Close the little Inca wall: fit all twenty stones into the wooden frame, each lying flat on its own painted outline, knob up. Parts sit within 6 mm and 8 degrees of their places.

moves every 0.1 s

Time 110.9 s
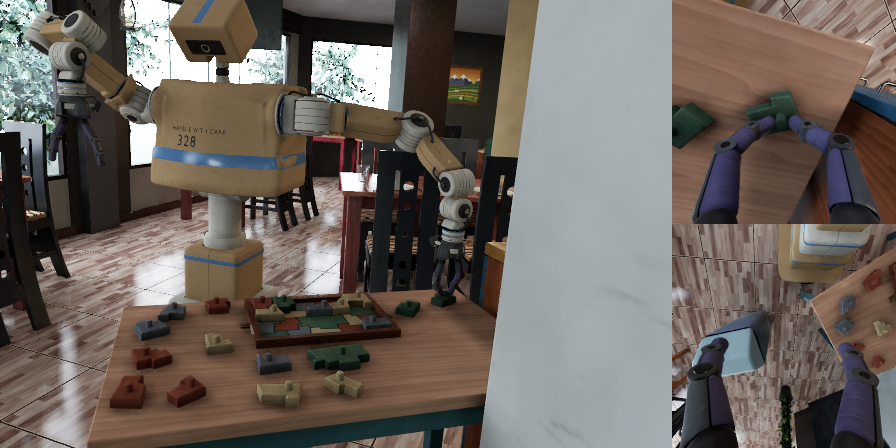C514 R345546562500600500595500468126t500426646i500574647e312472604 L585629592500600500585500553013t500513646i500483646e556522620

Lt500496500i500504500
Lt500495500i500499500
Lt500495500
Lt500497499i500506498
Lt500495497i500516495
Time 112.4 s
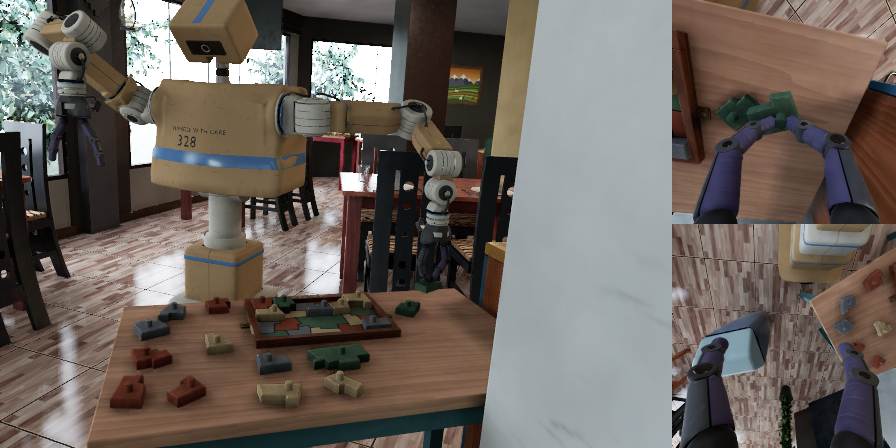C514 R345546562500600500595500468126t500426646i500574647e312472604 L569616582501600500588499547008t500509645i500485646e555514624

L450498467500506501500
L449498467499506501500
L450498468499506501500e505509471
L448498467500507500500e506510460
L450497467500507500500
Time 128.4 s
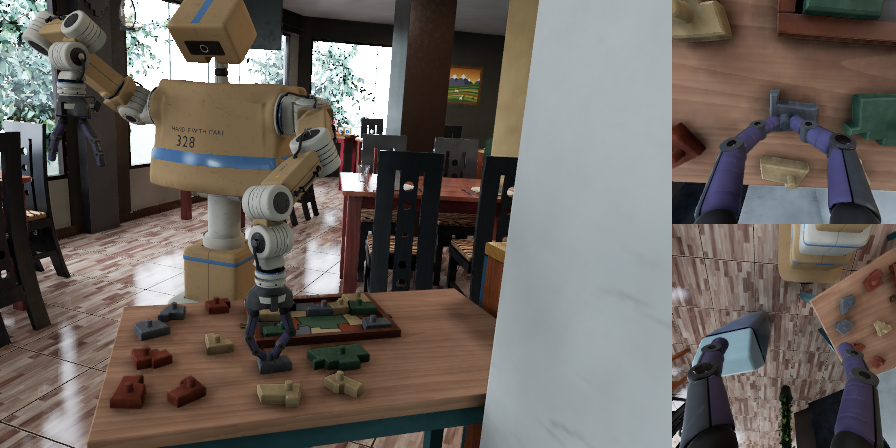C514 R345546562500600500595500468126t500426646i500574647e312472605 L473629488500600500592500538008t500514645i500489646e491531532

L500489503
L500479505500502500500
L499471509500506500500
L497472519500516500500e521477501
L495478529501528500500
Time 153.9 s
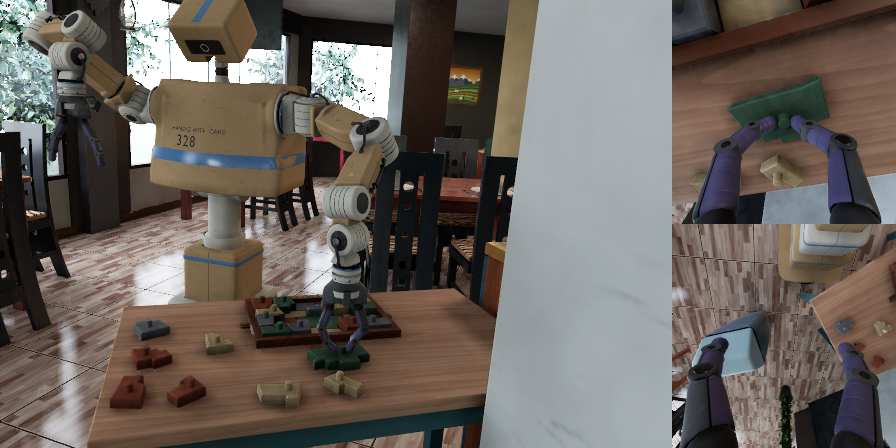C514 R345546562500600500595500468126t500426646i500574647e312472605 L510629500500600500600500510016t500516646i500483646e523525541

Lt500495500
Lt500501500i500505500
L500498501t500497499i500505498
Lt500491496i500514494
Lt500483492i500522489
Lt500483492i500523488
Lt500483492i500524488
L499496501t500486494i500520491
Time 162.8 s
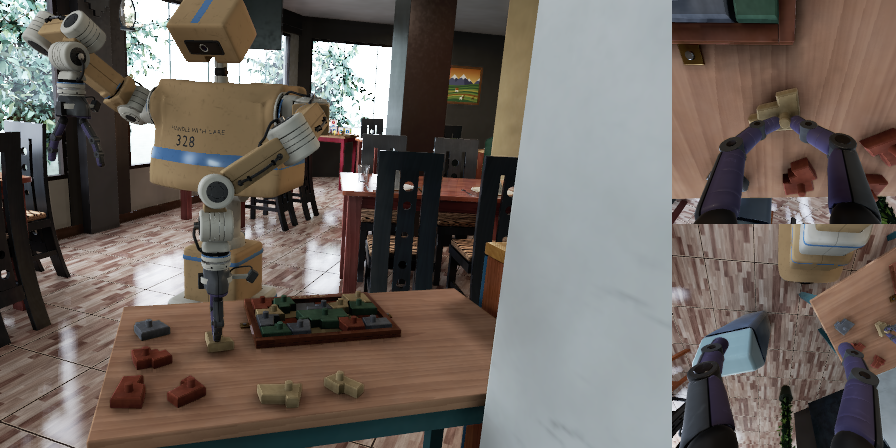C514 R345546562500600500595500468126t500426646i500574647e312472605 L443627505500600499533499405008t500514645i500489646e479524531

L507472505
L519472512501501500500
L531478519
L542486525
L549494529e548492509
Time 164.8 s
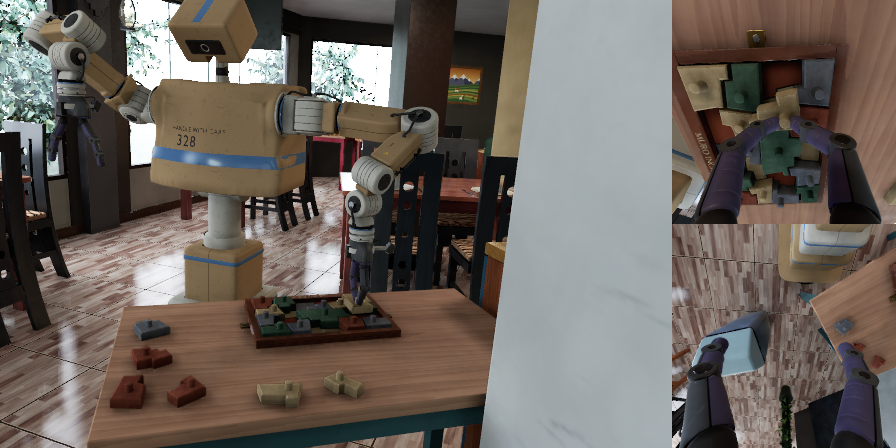C514 R345546562500600500595500468126t500426646i500574647e312472604 L520620547500600500529500404008t500514645i500489646e553518576

hold
hold
hold
L498497500
hold
hold
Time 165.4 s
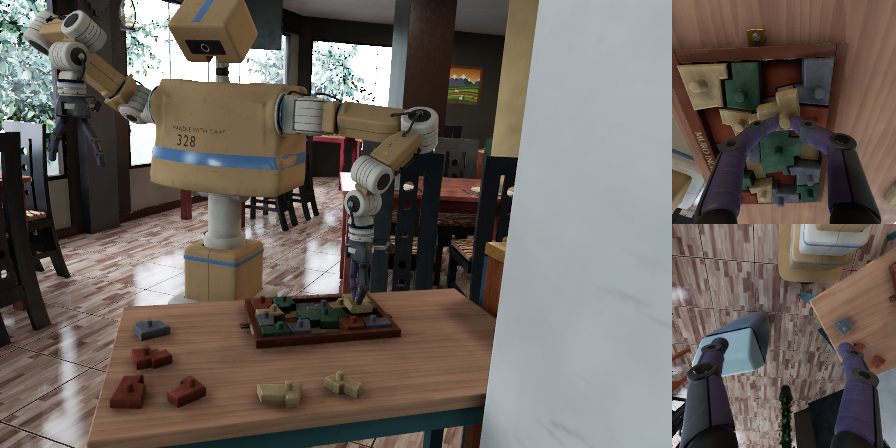C514 R345546562500600500595500468126t500426646i500574647e312472604 L519620547500600500529500404008t500514645i500489646e553518576

hold
L499499502
L499500502500500499500
L499503502
L499505501
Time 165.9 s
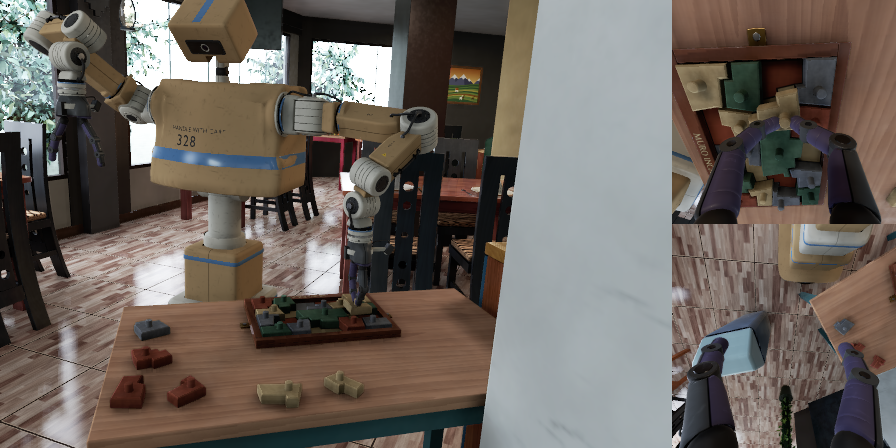C514 R345546562500600500595500468126t500426646i500574647e312472605 L519621548501600500529500404008t500514645i500489646e552518574

L499508501
L499510501
L499509501
L499508502
L499505502
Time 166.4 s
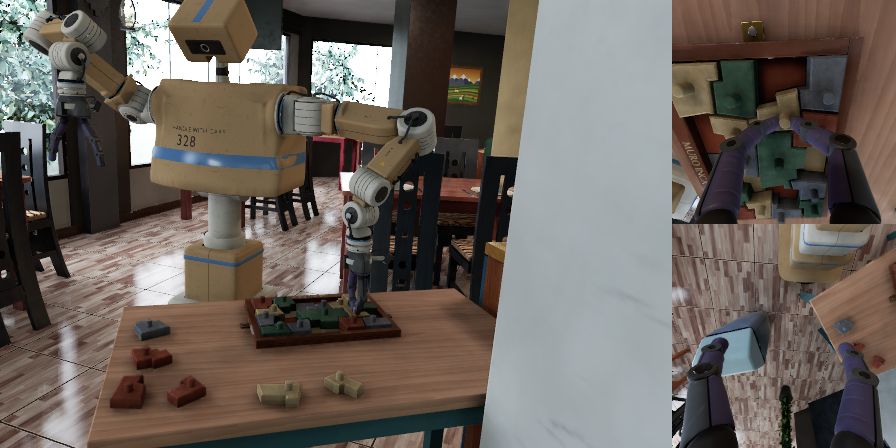C514 R345546562500600500595500468126t500426646i500574647e312472605 L519627548501600500529500404008t500514645i500489646e550519571

L499501501
L499499501
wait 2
Lt500494498i500509497
L500497501t500500501i500501500
L500494501t500502500i500498500
L499490501t500504500i500496500
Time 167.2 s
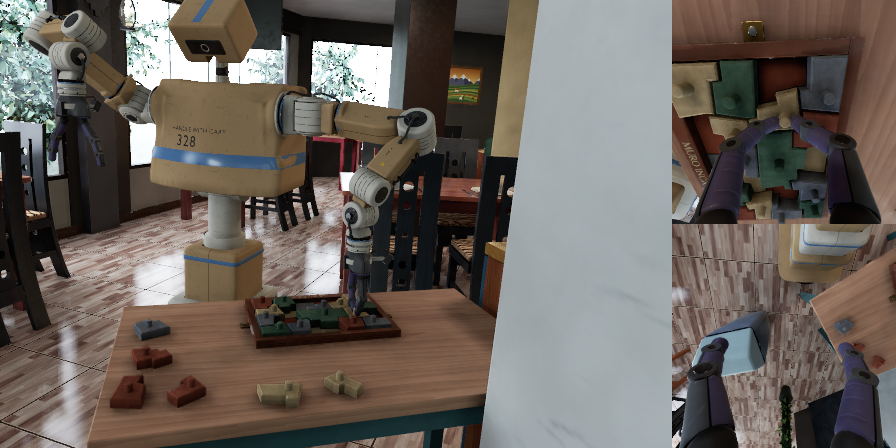C514 R345546562500600500595500468126t500426646i500574647e312472604 L519627548501600500529500404011t500516646i500488647e551519571

L496479500t500511499i500488499
L491468498t500517500i500482500
L478462495t500512500i500485500
L465461491
L453461487
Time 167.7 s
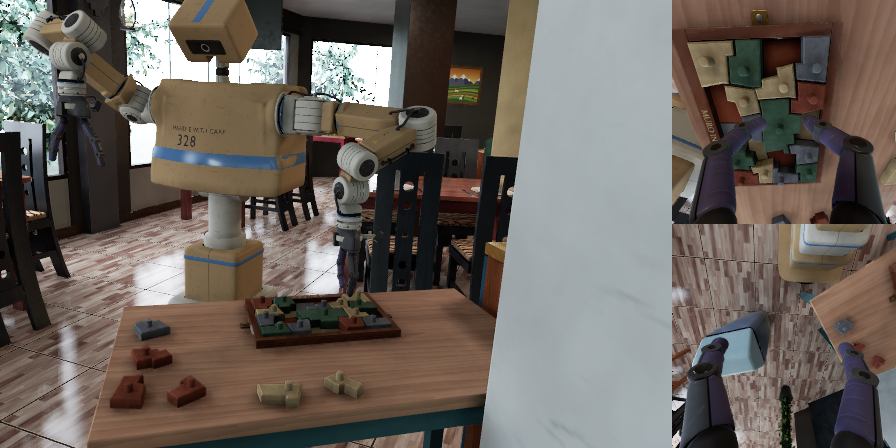C514 R345545562500600500595500468126t500426646i500574647e312472604 L510611545501600499529499404044t500531646i500471646e550517569

L444463485
L441473485e456480444
L440484485e450478448
L441491484500500501500e447482456
L442495484
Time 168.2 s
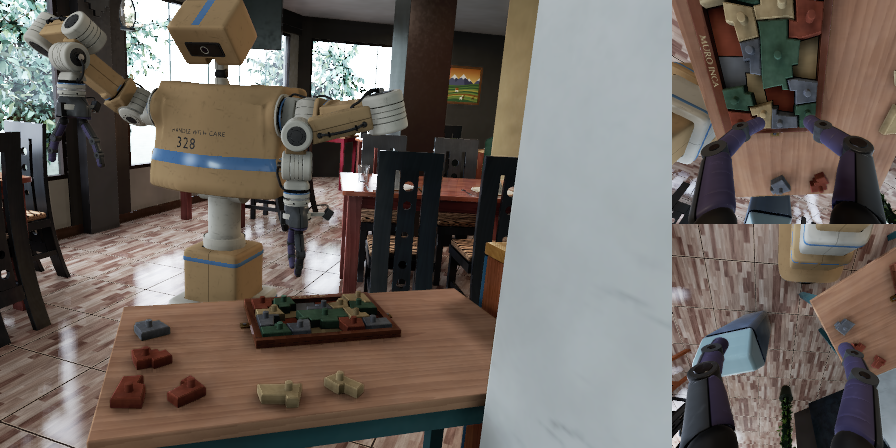C514 R345546562500600500595500468126t500426646i500574647e312472605 L478599537501600500529499404045t500531646i500470646e525507542

L448498487
L457500491
L473499494
L487498498
L496498500
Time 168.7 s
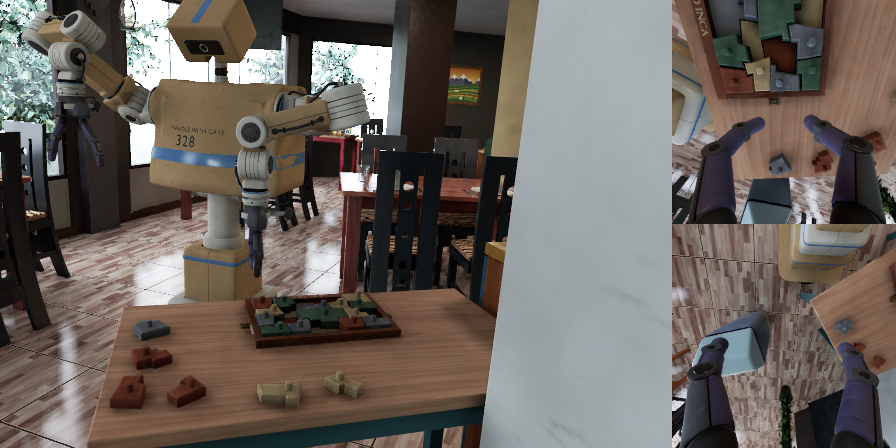C514 R345546562500600500595500468126t500426646i500574647e312472605 L458599532501600500529500404045t500531646i500470646e506506533

hold
L500499500
hold
hold
B500502506
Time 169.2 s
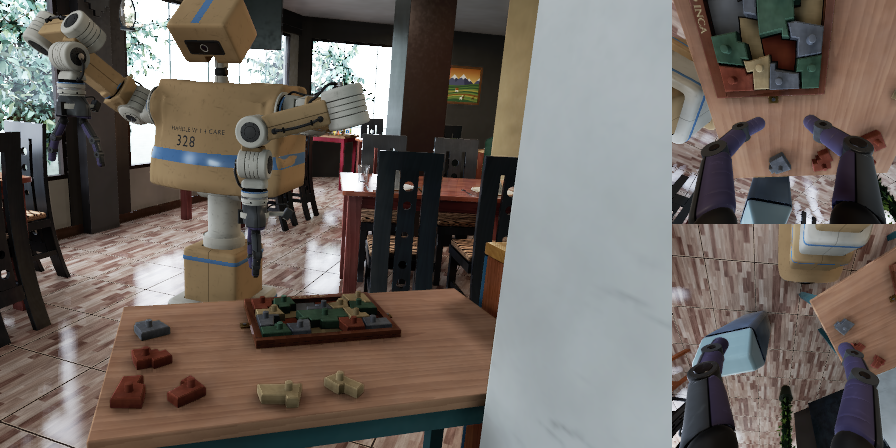C514 R345546562500600500595500468126t500426646i500574647e312472605 L458599532500600500529500404045t500531646i500470646e505506533

B500505517
B499508528
L502499501 B499511539
B499514549
B498517559
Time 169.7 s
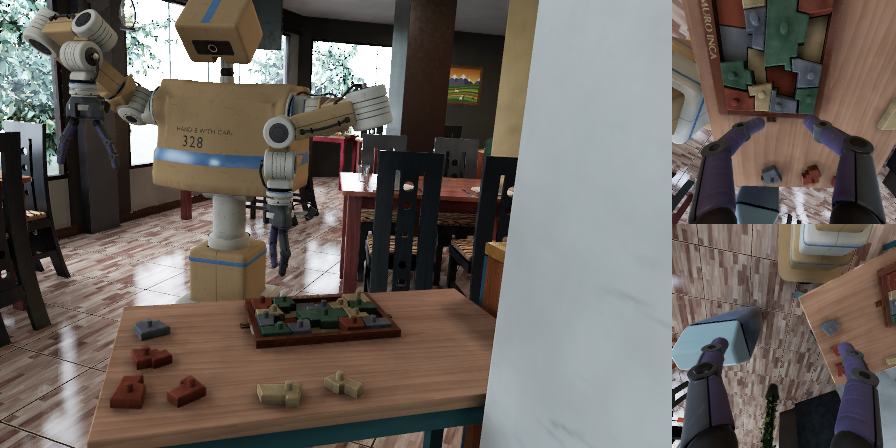C514 R358546553500600500598500479126t500426646i500574647e321472591 L475598536500600500540500408045t500531646i500470646e522506543

B497519566
B497521571
B497522574
B497522575
B497522575
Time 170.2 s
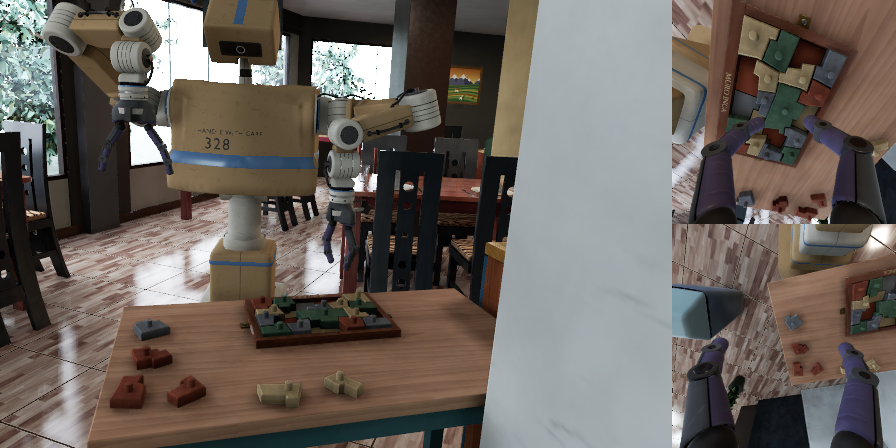C514 R394546538500600500600500507126t500426646i500574647e347472564 L510599553500600500563500422045t500531646i500470646e553506572

B497522575
B498520569
B498518564
B498516557
B498514548
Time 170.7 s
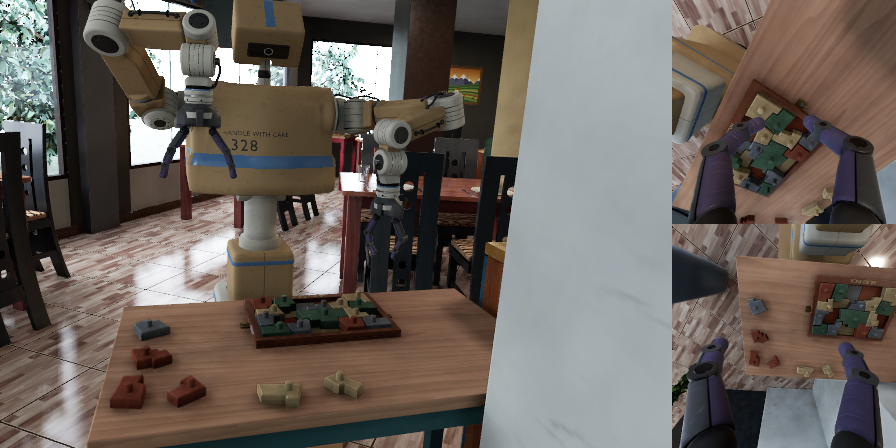C514 R427546532500600500595500530126t500426646i500574647e378472546 L536599575500600500580500440045t500531646i500470646e575506607

B499511536
B499508526
B500504514
B500501507
B500500510
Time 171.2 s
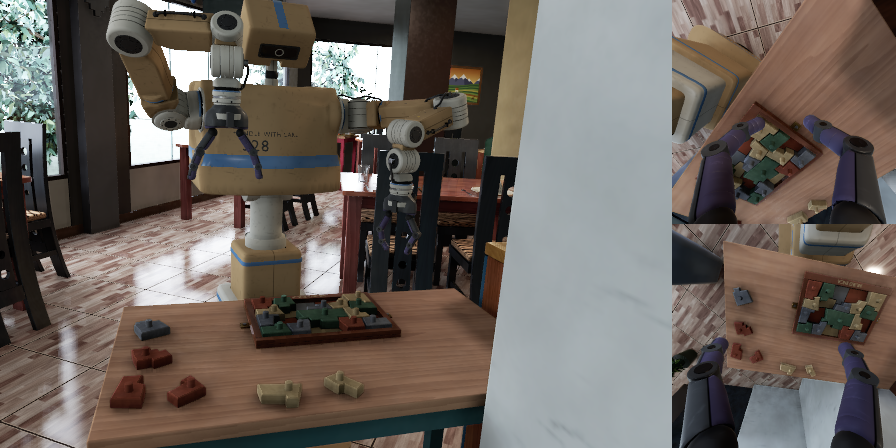C514 R442546533500600500592500540126t500426646i500574647e389472541 L546599587500600500586500449045t500531646i500470646e580506620

B501499520
B502499532
B502499543
B502499553
B503498561
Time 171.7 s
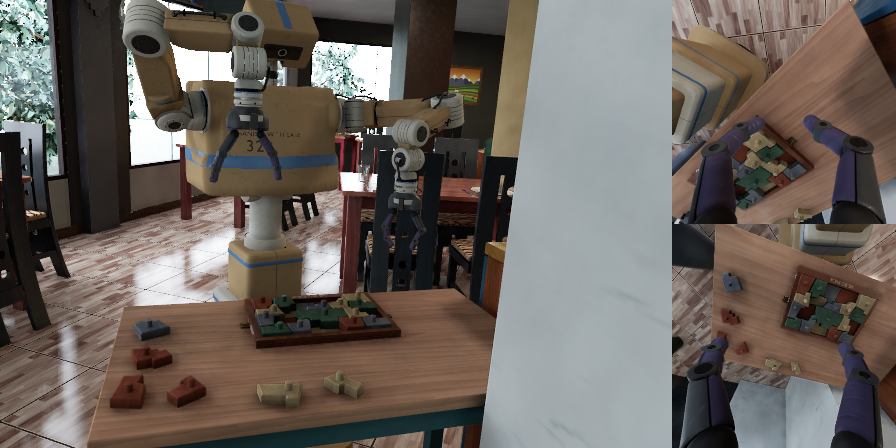C514 R456546531500600500585500552126t500426646i500574647e402472533 L551599599500600500592500461045t500531646i500470646e580506637

B503498568
B503498573
B504498576
B504498576
B503499575
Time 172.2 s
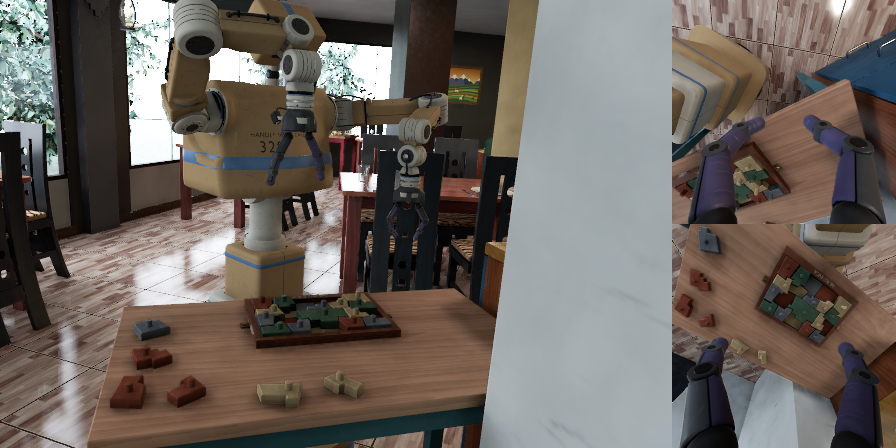C514 R481546534500600500570500572126t500426646i500574647e432472521 L557599623500600500599500485045t500531646i500470646e575506670

B503499574
B503498568
B503498560
B503499552
B502499544
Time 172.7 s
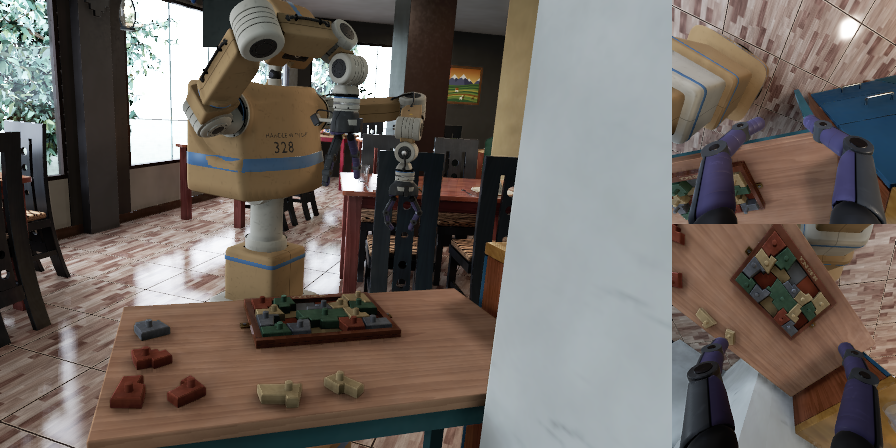C514 R508546544500600500547500588126t500426646i500574647e461472518 L556599651500600500599500513045t500531646i500470646e562506698

B501499533
B501500521
B501500510
hold
hold
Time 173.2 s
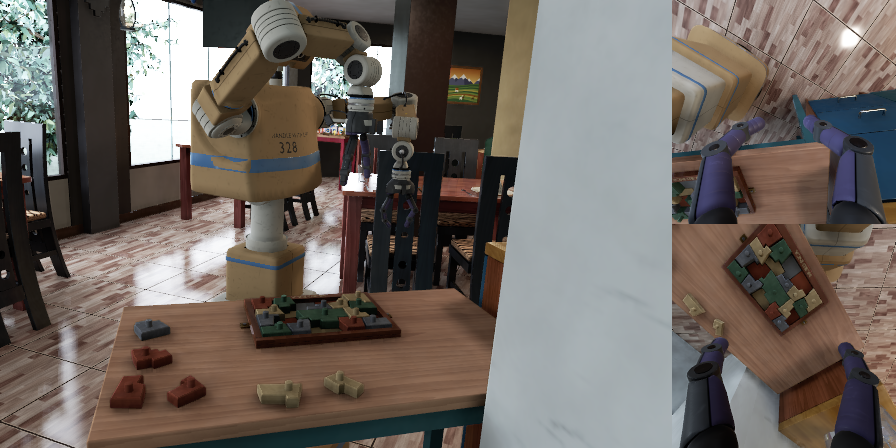C514 R514546548500600500541500591126t500426646i500574647e469472519 L555599658500600500598500520045t500531646i500470646e557506705

hold
hold
hold
R498503497500497500500t500509500i500491500
R496509492500493500500t500512500i500488500e496501496
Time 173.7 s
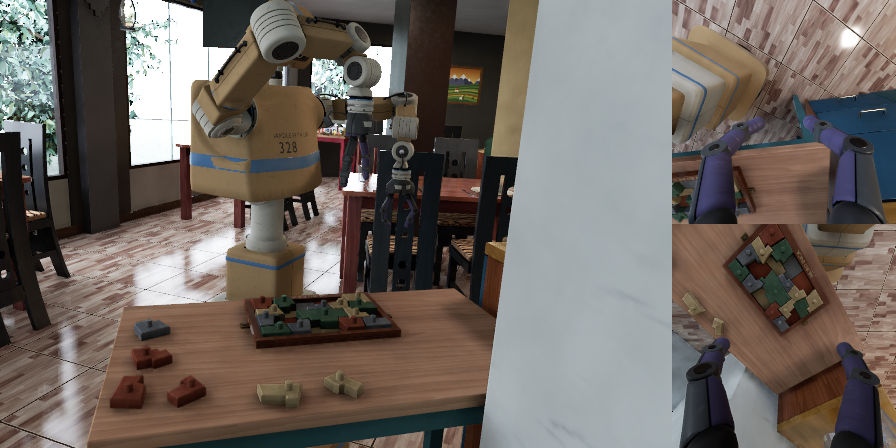C514 R514547547500600500538500593122t500430647i500569647e469472518 L555599658500600500598500520045t500531646i500470646e557506705

R492519480500484500500t500511500i500489500e488500490
R488529467500474500500t500508499i500490499e483502484
R485535458500466499500t500506500i500489500e482510478
R483539451500460499500t500506500i500489500e482518473
R483539449500458500500t500506500i500488500e483522474
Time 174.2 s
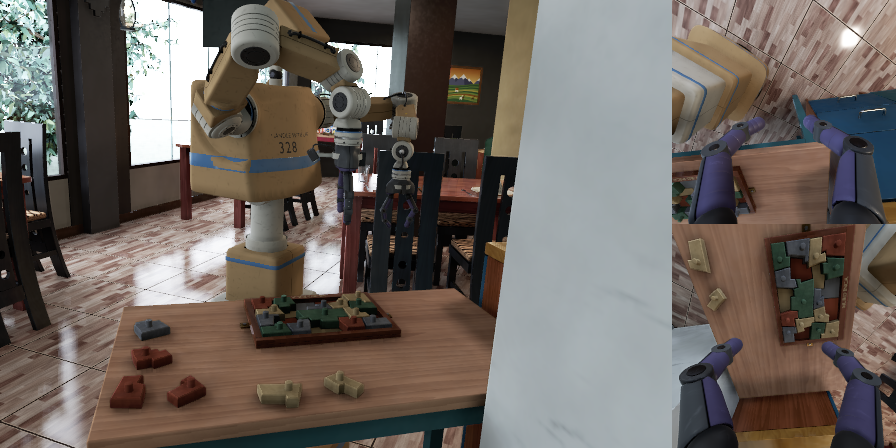C514 R506565526500600501480499598092t500443646i500552647e459476508 L555598658500600500598500520045t500531646i500470646e557506705

R483539449500458500500t500507500i500489500e483528474
R483539449499458499500t500507500i500489500e483532475
R483538449499458499500t500508500i500488500e483534477
R483538449499458499500t500508500i500488500e483536480
R483539449499457499500t500508500i500494500e485536484
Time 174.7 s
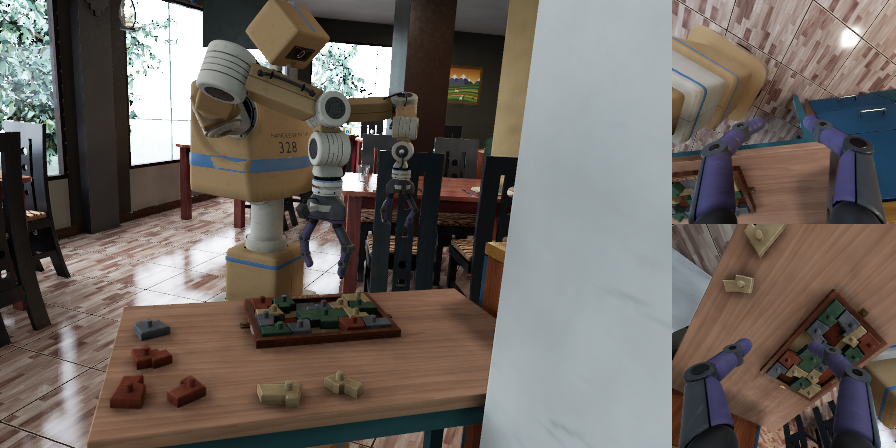C514 R497587498500600501416499554063t500455646i500535647e448493496 L555599658500600500598500520045t500531646i500470646e557506705

R483539448498457499500t500508500i500495500e489537488
R483538449498458499500t500509500i500496500e493534492
R483538450499458499500t500501500i500498500e497530495
R484538450499458499500t500508499i500485497e503531499
R486537455499463499500t500505500i500499500e510531500
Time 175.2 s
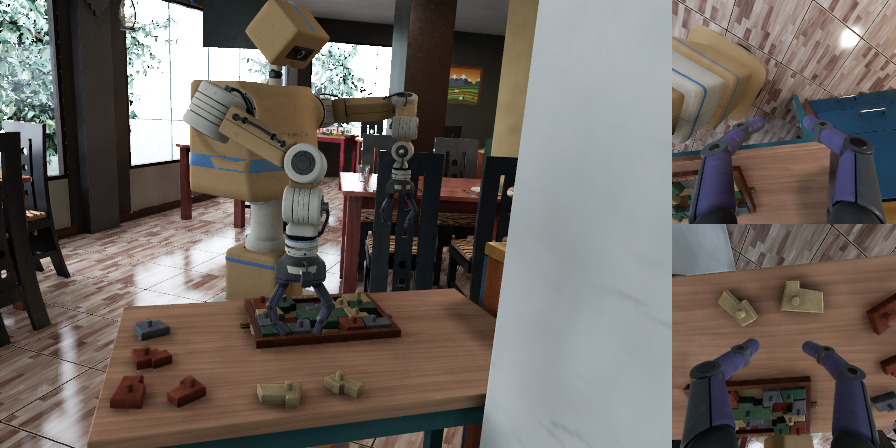C514 R487610470500600501402500478045t500465646i500526646e444511491 L554599658500600500598500520045t500531646i500470646e557506705

R489534464499469499500i500501500e513531504
R493526477498479499500t500502500
R496519489498490499500
R499509497499496499500t500501500
hold
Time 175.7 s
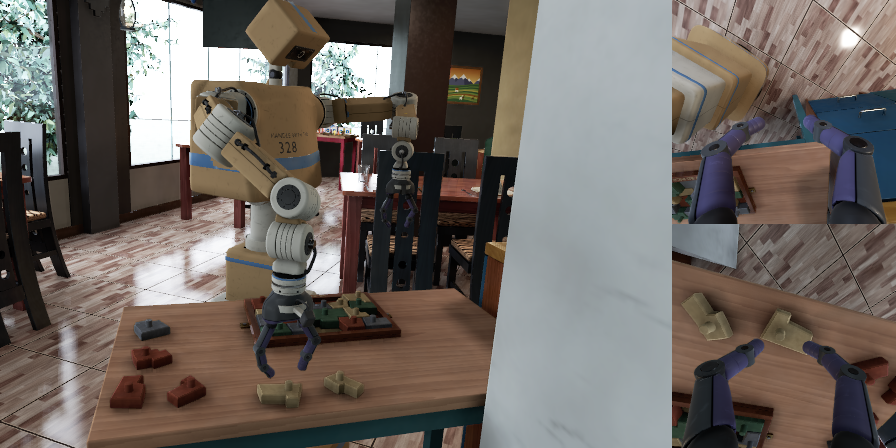C514 R484621461500600500412500453045t500469646i500530646e449521493 L555598657500600500598500520045t500531646i500470646e557506705

hold
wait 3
R500497502
R500496503
hold
hold
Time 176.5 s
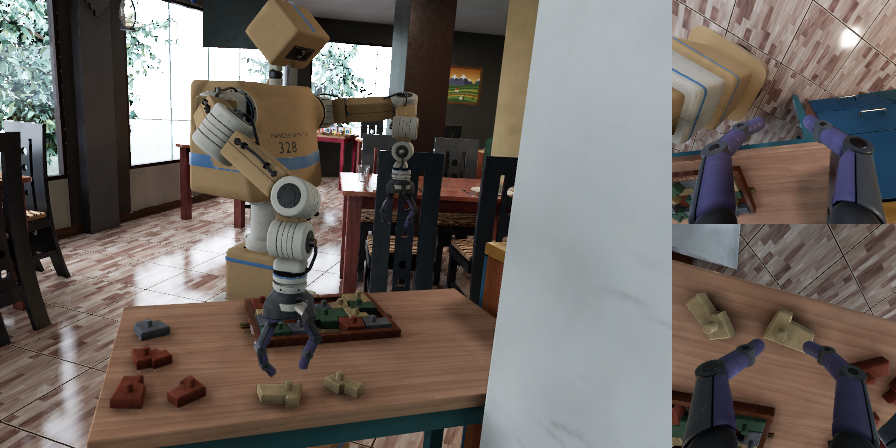C514 R484621461500600500412500453045t500469646i500530646e448521493 L555598657500600500598500520045t500531646i500470646e557506705

hold
R500500502t500505500i500495500
R500503502
R500506502t500505500i500495500
R500508503t500505500i500495500
R500510503t500505500i500495500
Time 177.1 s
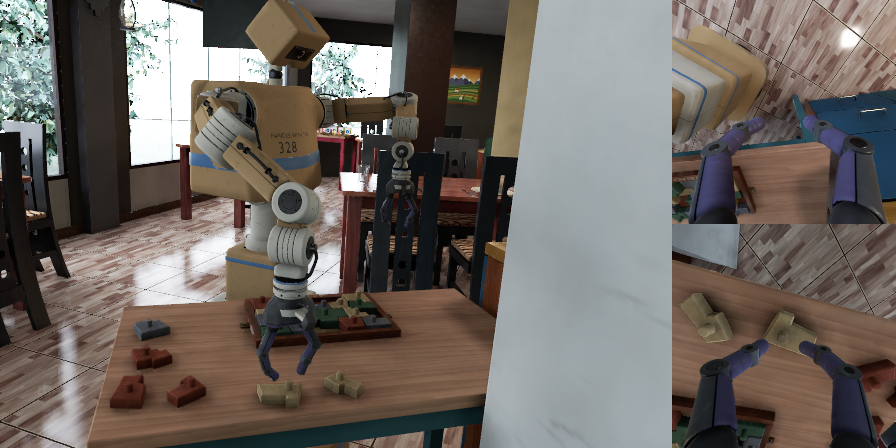C514 R484624462500600500412500453033t500475646i500525646e450523493 L555598657500600500598500520045t500531646i500470646e557506705

R501510502500500500500t500505500i500495500
R499509502t500505500i500495500
R499506501t500505500i500495500
R499503501t500505500i500495500
R499501501t500505500i500495500
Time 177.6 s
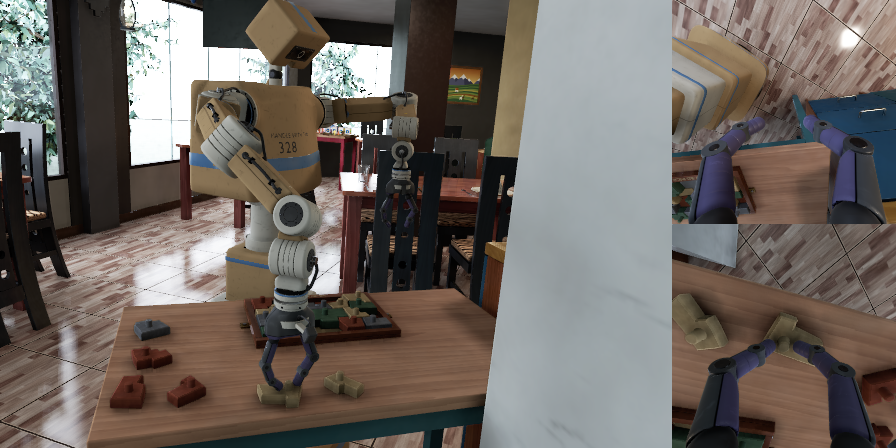C514 R485629462500600500412500453018t500483646i500518646e452527494 L555598657500600500598500520045t500531646i500470646e557506705

Rt500505500i500495500
Rt500505500i500495500
Rt500505500i500495500
Rt500502499i500496499
R499500502t500507497i500489496
Rt500511494i500482491
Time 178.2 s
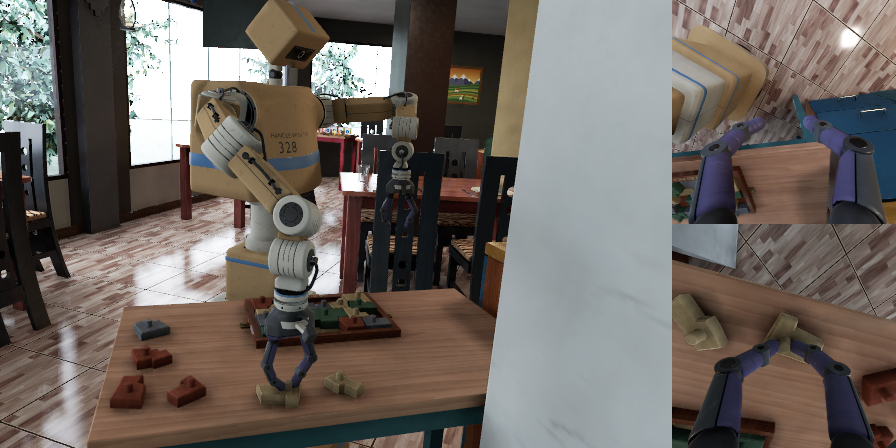C514 R485629462500600500412500453010t500487646i500514647e452527494 L555599658500600500598500520045t500531646i500470646e557506705

R499499502t500513494i500481491
R499497501i500481491
R499494501i500481492
R499488502t500508497i500487495
R500477504500503500500t500505498i500492497
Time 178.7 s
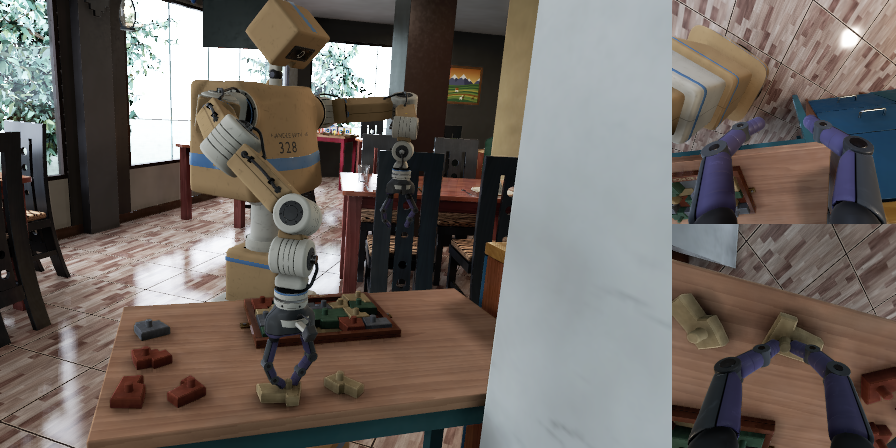C514 R485627462500600500412500453008t500488645i500513646e451525494 L555598657500600500598500520045t500531646i500470646e557506705

R501469508500509500500
R501471517500520500500
R503477527500532500500t500507498i500489496
R504486535500542501500t500508497i500487495
R505495538500548501500t500509496i500485494
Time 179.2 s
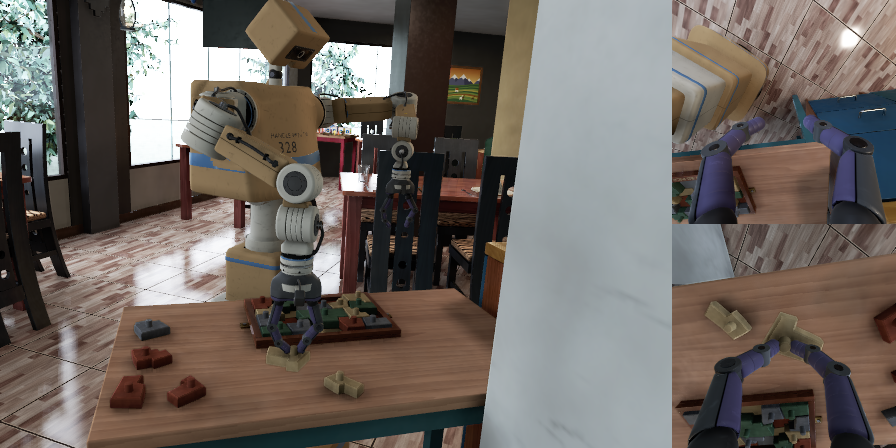C514 R487615472500600500400500498009t500488646i500513647e443519491 L554598658500600500598500520045t500531646i500470646e557506705

R506498540501551500500t500510495i500483492
R506498540501550500500t500512495i500481492
R506498541501551500500t500512495i500481491e506504502
R505498540500551500500e509503502
R506498541500552500500e511505503
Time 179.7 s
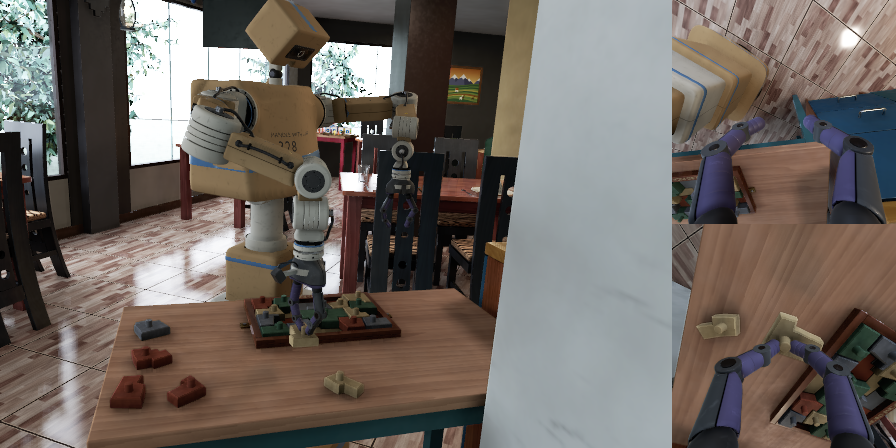C514 R491615492500600500433500574008t500488646i500513646e443521491 L555598657500600500598500520045t500531646i500470646e557506705

R505498540501551500500e513508504
R506498540501551500500e515506505
R506499540501552500500e522502507
R506498540501551500500e524498508
R505498539500550500500e524500509
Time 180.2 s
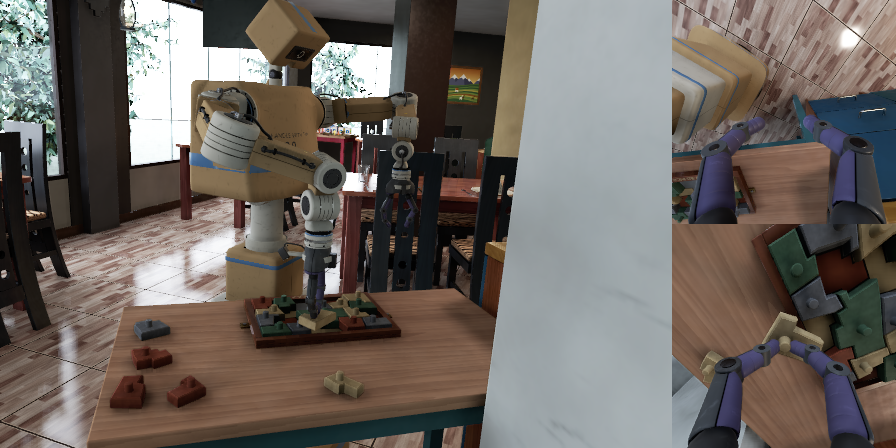C514 R495615513500600500523500597008t500488646i500513646e452523494 L555598658500600500598500520045t500531646i500470646e557506705

R504501535500546500500e526499511
R504505530501539500500e522501510
R503507520501526500500e515505508
R500507510501513500500
R499504504
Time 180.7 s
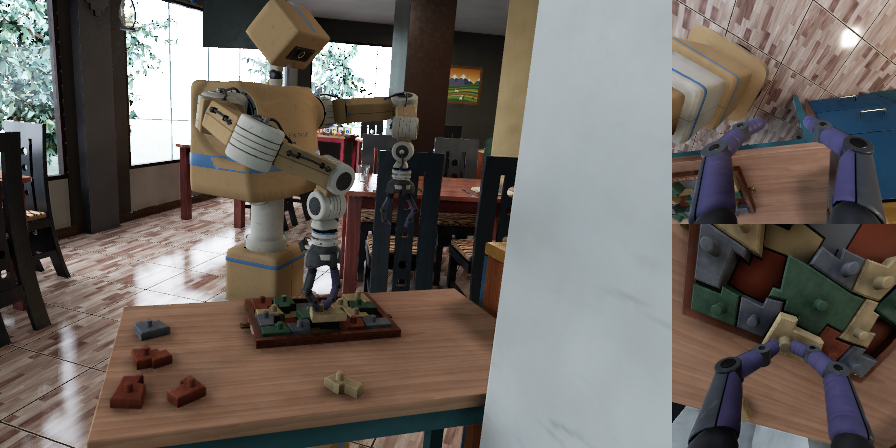C514 R497618528500600500579501562008t500488646i500513646e462525498 L555599658500600500598500520045t500531646i500470646e557506705

hold
R499498500500500499500
hold
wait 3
R499498500
R499499499
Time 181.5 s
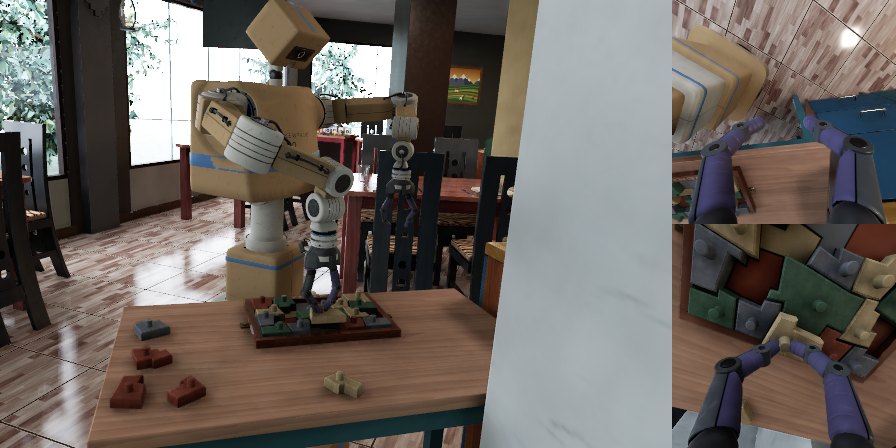C514 R497619529500600500580500560008t500488646i500513646e461526498 L555599658500600500598500520045t500531646i500470646e557506705

hold
hold
hold
R500499500499501499500
R501500500499502498500
R500502500499502497500
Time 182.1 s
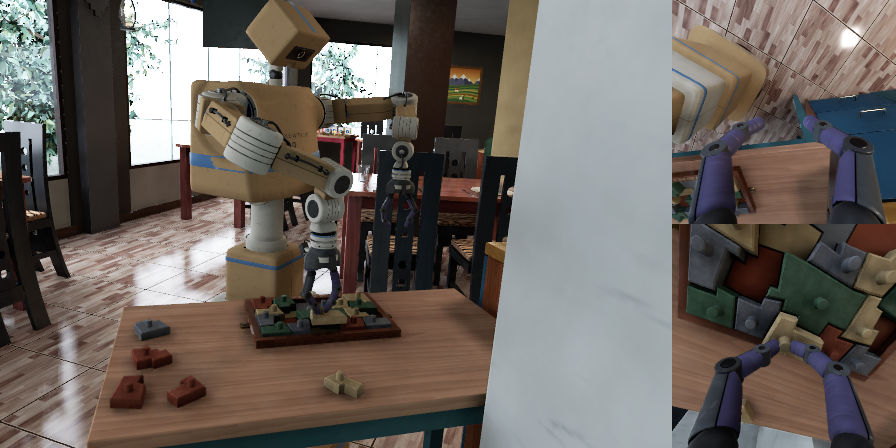C514 R498620528501600499581499559008t500488646i500513646e461526498 L555599658500600500598500520045t500531646i500470646e557506705

R500504500
R499508500499500499500
R499511500
R500510500
R499507500
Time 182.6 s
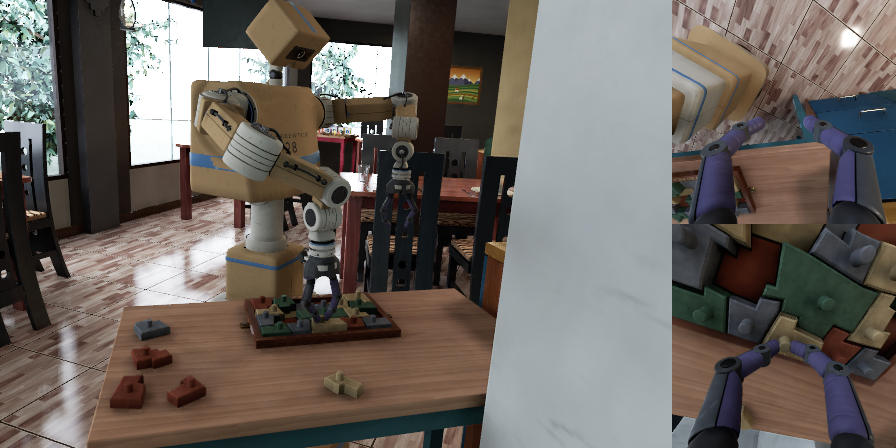C514 R498625528503600498582498558008t500488646i500513646e461529498 L555599658500600500598500520045t500531646i500470646e557506705

R499504500
hold
R499499501
hold
hold
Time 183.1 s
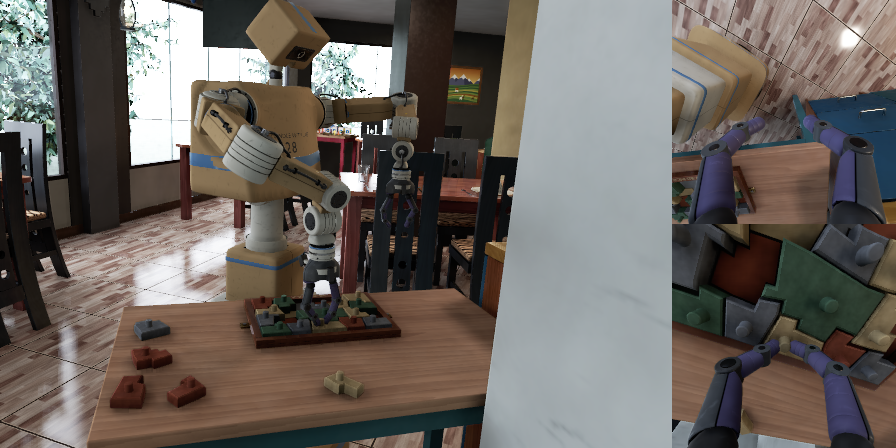C514 R498627528504600498581498558008t500488646i500513646e461530499 L555599658500600500598500520045t500531646i500470646e557506705

hold
Rt500506498i500490496
R500497500t500499500i500499500
R500494500t500498500i500502500
R499489500t500496500i500504500
R496482499t500490499i500510499
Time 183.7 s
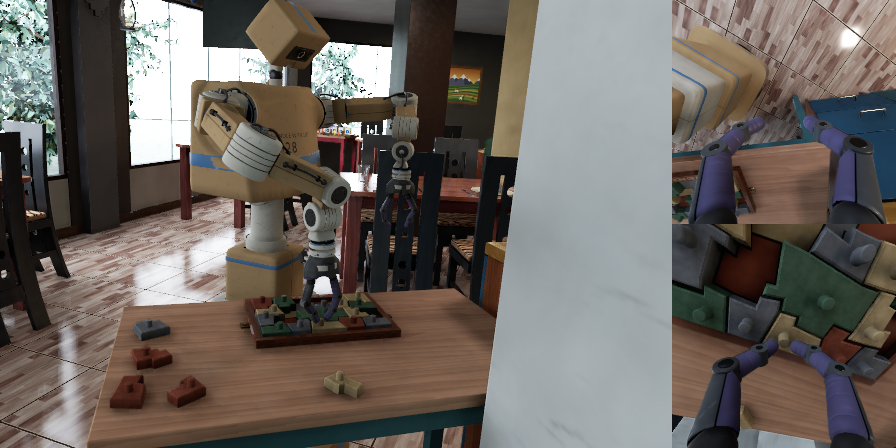C514 R498624527504600498582498558015t500485646i500516647e460529498 L555599658500600500598500520045t500531646i500470646e557506705

R492478496t500483500i500516500
R481484488500498500500
R469491479500496501500t500492500
R456496474501495501500
R449499473501495501500i500501500
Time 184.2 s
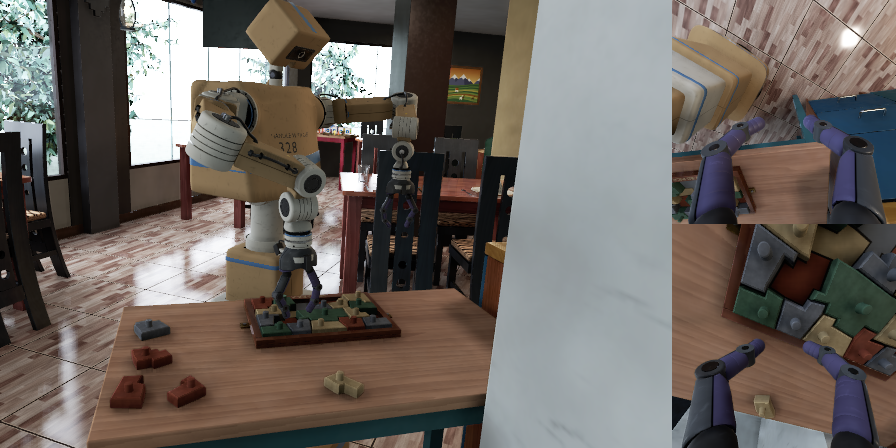C514 R482618518503600499578498563045t500469646i500530647e444524492 L555599658500600500598500520045t500531646i500470646e557506705

R444499474500494501500
R443499479500494501500
R440499483500494501500
R439499488500494501500
R438499493500494501500
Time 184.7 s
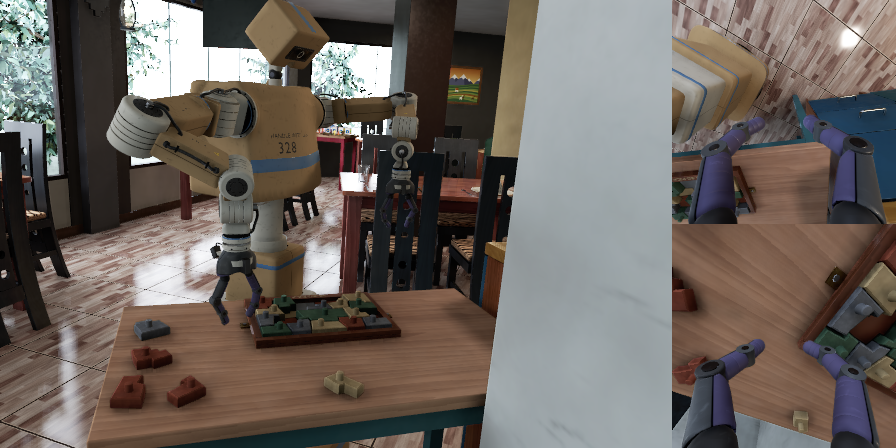C514 R449618509502600500570499571045t500469646i500530647e409520493 L554598657500600500598500520045t500531646i500470646e557506705

R438499498500495501500
R439498503500494501500e442485528
R438498508500494501500e444485535
R440499513500494501500e451484538
R442499516500494501500e458483541
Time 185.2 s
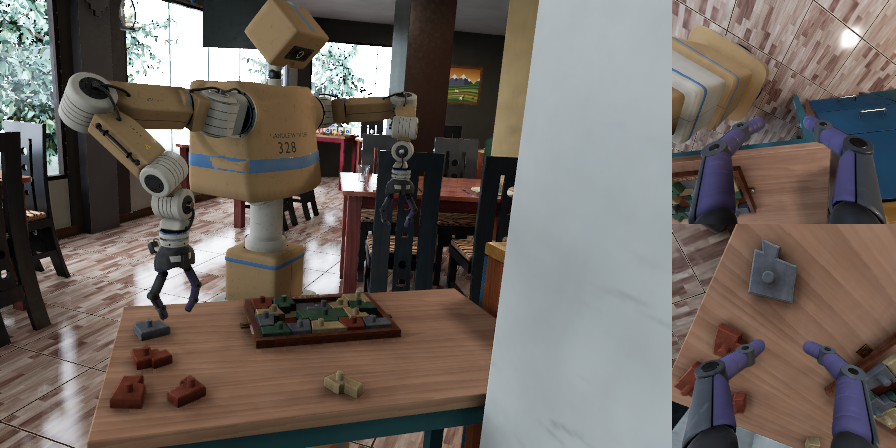C514 R416618513501600500562500578045t500469646i500530647e378511511 L554598658500600500598500520045t500531646i500470646e557506705

R450499517500495500500e466485540
R458500517500496500500e473490537
R472503512500497501500
R486506507
R495504503
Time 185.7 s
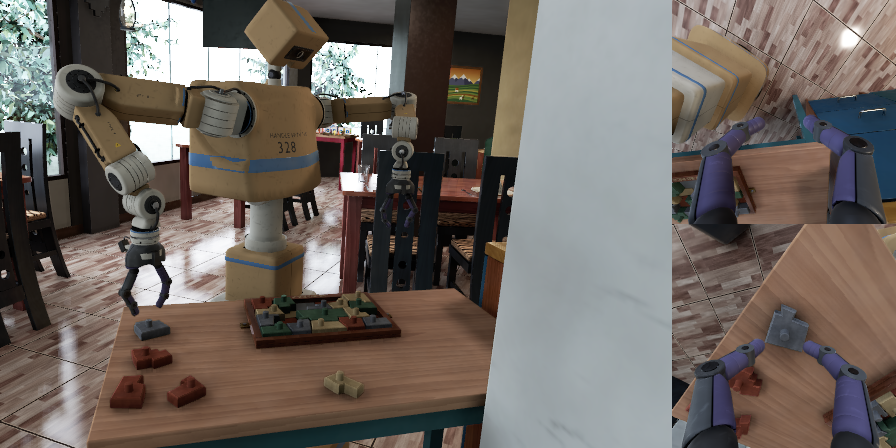C514 R400620520500600500558500581045t500469646i500530647e366507526 L555599658500600500598500520045t500531646i500470646e557506705

hold
hold
R500500501t500504500i500495500
R500503500
R501506500t500504500i500495500
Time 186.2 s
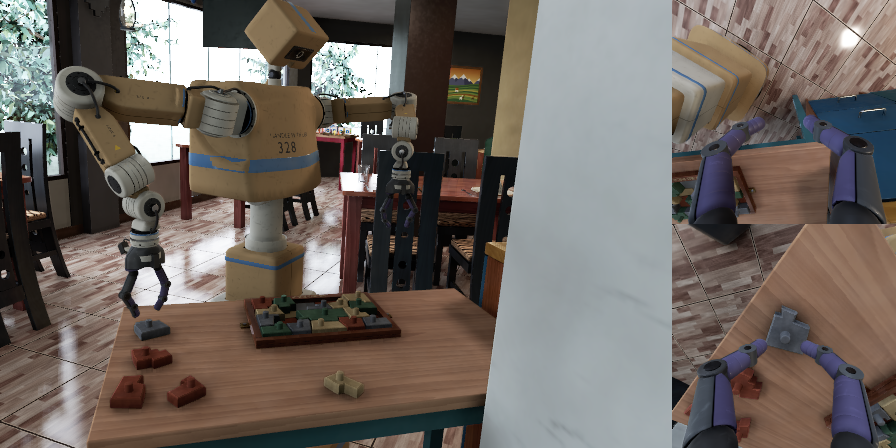C514 R400622520500600500558500581038t500473646i500527647e366507526 L554598658500600500598500520045t500531646i500470646e557506705

R502509500t500504500i500495500
R500510501t500504500i500495500
R500510501t500504500i500495500
R500509501t500504500i500495500
R500507501t500504500i500495500
